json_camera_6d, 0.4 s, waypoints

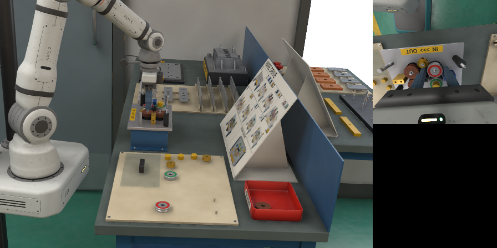R -130 -69 1689, -6 92 38, -3 -38 92, 45. Base. Camera 685, 6 -92 -38
{"arm": {"position": [-0.130, -0.069, 1.689], "rotation": [-0.998, -0.044, -0.050, -0.029, -0.380, 0.924], "gripper": 0.045}, "base": [0.000, 0.000, 0.000]}

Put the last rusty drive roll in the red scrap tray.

{"arm": {"position": [-0.128, -0.091, 1.673], "rotation": [-0.998, -0.044, -0.049, -0.029, -0.381, 0.924], "gripper": 0.045}, "base": [0.000, 0.000, 0.000]}
